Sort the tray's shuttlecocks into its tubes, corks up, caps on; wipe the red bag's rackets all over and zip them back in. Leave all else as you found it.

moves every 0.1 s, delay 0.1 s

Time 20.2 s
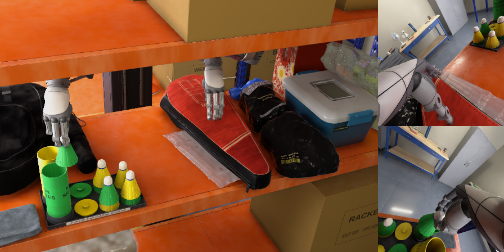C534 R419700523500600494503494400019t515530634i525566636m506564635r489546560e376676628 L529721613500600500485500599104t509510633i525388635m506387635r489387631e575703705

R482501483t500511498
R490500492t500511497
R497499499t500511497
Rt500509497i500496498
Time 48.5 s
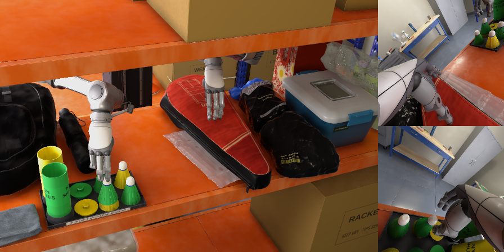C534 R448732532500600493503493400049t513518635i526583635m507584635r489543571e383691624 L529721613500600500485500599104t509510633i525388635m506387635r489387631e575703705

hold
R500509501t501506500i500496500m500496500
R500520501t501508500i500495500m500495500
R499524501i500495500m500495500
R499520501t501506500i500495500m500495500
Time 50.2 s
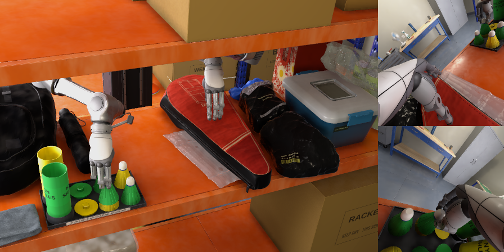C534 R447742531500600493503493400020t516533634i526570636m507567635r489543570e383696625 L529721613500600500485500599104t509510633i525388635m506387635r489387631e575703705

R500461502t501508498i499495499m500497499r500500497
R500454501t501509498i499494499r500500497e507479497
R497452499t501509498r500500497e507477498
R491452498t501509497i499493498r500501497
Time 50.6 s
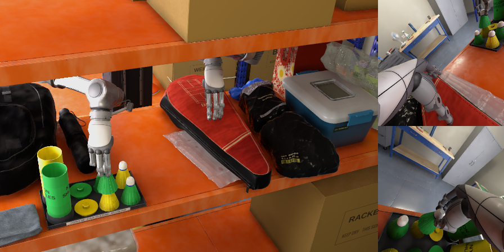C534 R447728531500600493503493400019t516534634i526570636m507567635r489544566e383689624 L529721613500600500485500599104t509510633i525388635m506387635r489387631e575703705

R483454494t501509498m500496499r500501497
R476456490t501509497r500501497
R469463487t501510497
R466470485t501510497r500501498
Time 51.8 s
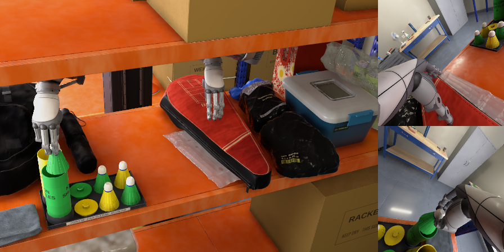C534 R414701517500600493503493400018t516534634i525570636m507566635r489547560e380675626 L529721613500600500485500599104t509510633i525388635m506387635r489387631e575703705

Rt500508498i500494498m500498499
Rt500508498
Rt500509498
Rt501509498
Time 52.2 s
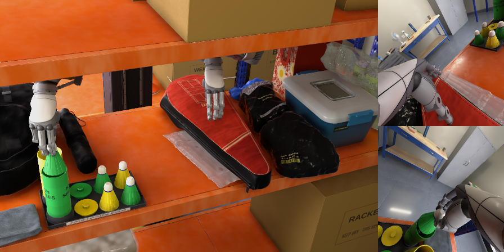C534 R413701516500600493503493400019t516533634i526570635m507567635r489547560e380676626 L529721613500600500485500599104t509510633i525388635m506387635r489387631e575703705

R500499503
hold
hold
Rt501510497
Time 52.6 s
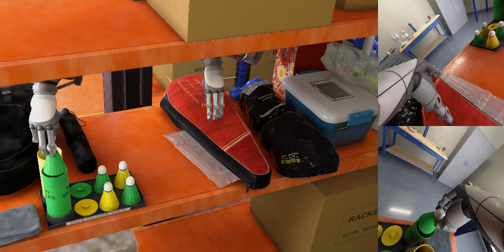C534 R413701517500600493503493400019t516534635i526570635m507567635r489547560e380676626 L529721613500600500485500599104t509510633i525388635m506387635r489387631e575703705

Rt501510497
Rt501510497
R500500504t501510497i498493498m500497499
R498502505t501510497
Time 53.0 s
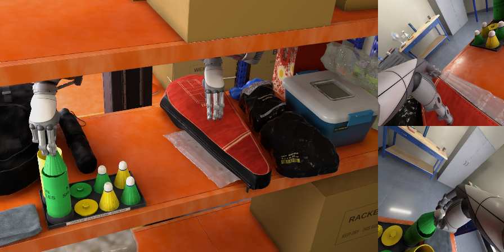C534 R413701517500600493503493400018t516534634i527570635m507567635r489547560e380676626 L529721613500600500485500599104t509510633i525388635m506387635r489387631e575703705

R497506505t501510497
R498510504t501510497
R500517503
R500526502
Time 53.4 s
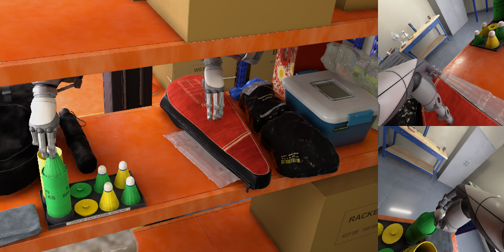C534 R412705518500600493503493400018t516534634i526570635m507567635r489547560e377677627 L529721613500600500485500599104t509510633i525388635m506387635r489387631e575703705

R500528502
R500525502
R500516502
R501507503
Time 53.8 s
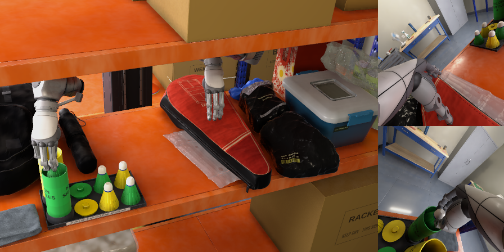C534 R412717518500600493503493400018t516534634i526570635m507567635r489547560e375682628 L529721613500600500485500599104t509510633i525388635m506387635r489387631e575703705

hold
hold
hold
R500498501t500505499i499496499m500498500
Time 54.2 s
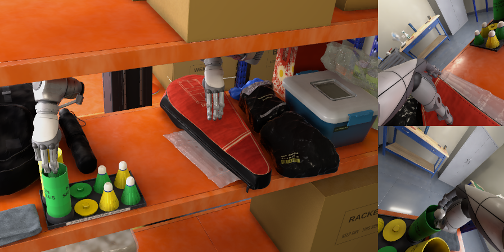C534 R412718518500600493503493400018t516534634i526570635m507567635r489547560e374683628 L529721613500600500485500599104t509510633i525388635m506387635r489387631e575703705

Rt500499500i500499500m500499500
R500498502i500501500m500501500
hold
Rt500500499i500502500m500502500
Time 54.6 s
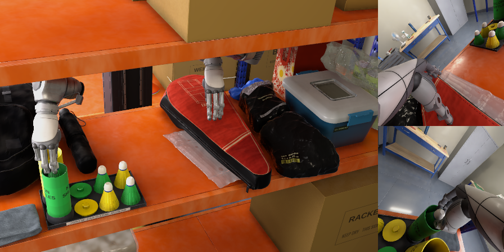C534 R412718518500600493503493400021t515532634i526571636m507567635r489547560e375683628 L529721613500600500485500599104t509510633i525388635m506387635r489387631e575703705

Rt500499500m500502500
Rt499495500i500505500m500505500
Rt499492500i500508500m500509500r500498505
Rt498489500i500510500m500512500
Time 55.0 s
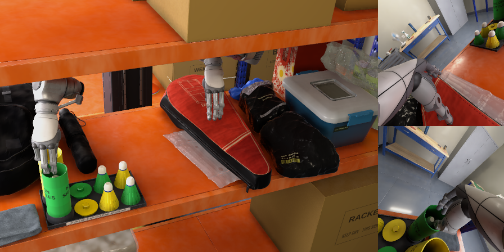C534 R412718518500600493503493400028t515529634i526575636m507571635r489547560e375683628 L529721613500600500485500599104t509510633i525388635m506387635r489387631e575703705

Rt498490500i500509500m500511500r500499506
Ri500504500r500499506
Rr500499505
Rr500499504
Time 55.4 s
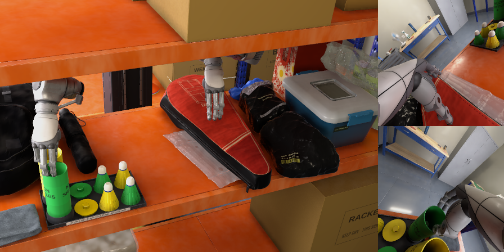C534 R412718518500600493503493400049t513519634i526584636m507584635r489544569e375683628 L529721613500600500485500599104t509510633i525388635m506387635r489387631e575703705

hold
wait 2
R501493502
R501482503
R506478508
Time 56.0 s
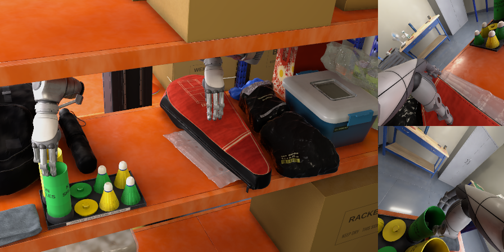C534 R412717518500600493503493400050t513518634i526584636m507584635r489544571e375683628 L529721613500600500485500599104t509510633i525388635m506387635r489387631e575703705

R513483516
R523491525
R531497532e494497503
R535502536
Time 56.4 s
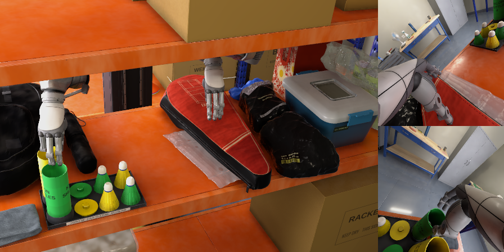C534 R418711523500600493503493400050t513518634i526584636m507584635r489544571e373680629 L529721613500600500485500599104t509510633i525388635m506387635r489387631e575703705

R537505538
R535510536
R531516532
R528521529
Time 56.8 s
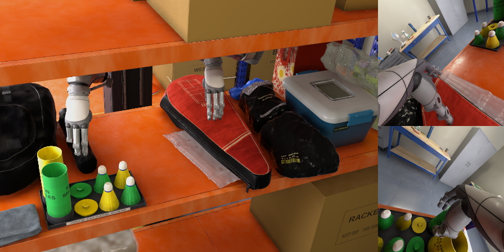C534 R433713537500600492503492400050t513518634i526584636m507584635r489544571e370680630 L529721613500600500485500599104t509510633i525388635m506387635r489387631e575703705

R525524526
R524526524
R523527524e507513496
R522528524e508513496
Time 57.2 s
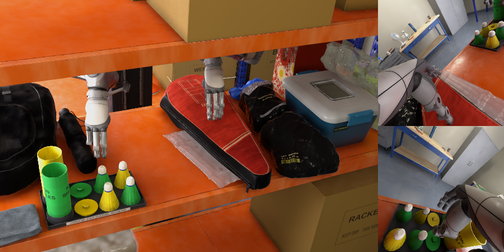C534 R445723547500600492503492400050t513518634i526584636m507584635r489544571e371685629 L529721613500600500485500599104t509510633i525388635m506387635r489387631e575703705

R522527523e509514497
R520525521
R516519517
R510512512
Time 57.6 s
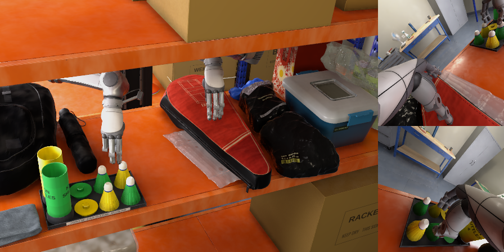C534 R454735556500600493503493400050t513518634i526584636m507584635r489544571e374690628 L529721613500600500485500599104t509510633i525388635m506387635r489387631e575703705

R504504506
hold
hold
R501509501t501504500i500496500m500497500
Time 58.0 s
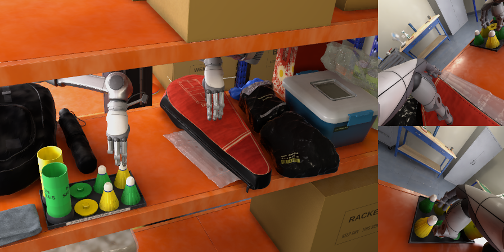C534 R457738558500600493503493400050t513518634i526584636m507584635r489544571e375693628 L529721613500600500485500599104t509510633i525388635m506387635r489387631e575703705

R501520501t501505500i500495500m500495500
R501524502t501505500i500494500
R500520502t501504500i500494500m500495500
R500511502t501504500i500494500m500495500
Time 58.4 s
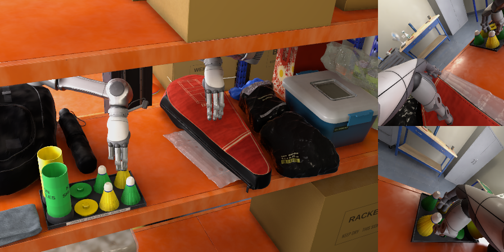C534 R457745558500600493503493400041t514522634i526579636m507580635r489544571e375696628 L529721613500600500485500599104t509510633i525388635m506387635r489387631e575703705

Ri500494500m500495500
Rt501504500i500494500m500495500
Rt501504500i500494500m500495500
Rt501504500i500494500m500495500
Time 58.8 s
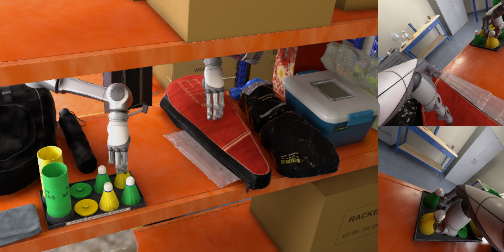C534 R457748559500600493503493400030t515526634i526571636m507574635r489544571e375698628 L529721613500600500485500599104t509510633i525388635m506387635r489387631e575703705

Rt501504500i500494500m500495500
Rt501504500i500494500m500495500
Rt500499500i499499499m500495500
Rm500495500
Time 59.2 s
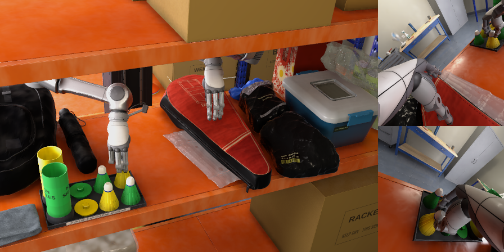C534 R457748559500600493503493400021t515529634i526566636m507567635r489544571e375698628 L529721613500600500485500599104t509510633i525388635m506387635r489387631e575703705

R500497501t500503500i499497499m500499500
R500485501t501509498i500494499m500500499r500500499
R500471502t501512497i500493499m500499498r500500497
R500458502t501511498m500497499e503479497
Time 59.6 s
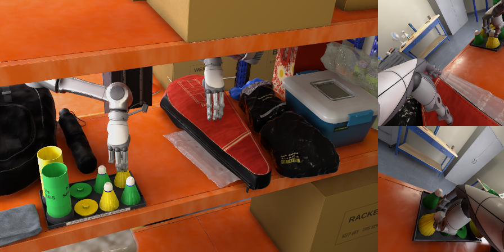C534 R457746558500600493503493400020t515529635i526565636m507565636r489544571e375697628 L529721613500600500485500599104t509510633i525388635m506387635r489387631e575703705

R498451501t501509498m500496499r500500497
R492449498t501510498i498493498r500500497
R483451494t501510498m499496498r500500497
R472456489t501511498r500500497
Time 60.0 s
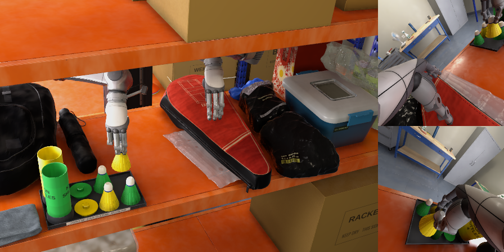C534 R456728558500600493503493400019t515530634i527565636m507565635r489544567e374687628 L529721613500600500485500599104t509510633i525388635m506387635r489387631e575703705

R463461485t501511497r500501497
R458466483t501511497r500501497
R456467482t501512497i499492498r500501497
R456471482t501513497m500496498
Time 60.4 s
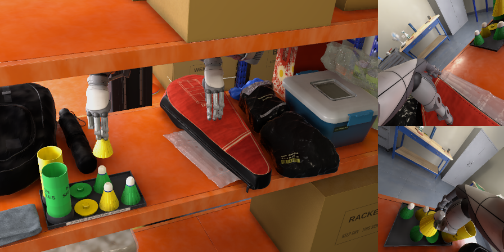C534 R441711552500600493503493400019t515530634i526565636m506565635r489545563e367679632 L528721613500600500485500599104t509510633i525388635m506387635r489387631e575703705

R456474482t501513497r500501498e487485510
R459482484t501513497i498492497
R462489485t501513497r500501499
R465496486t501513497
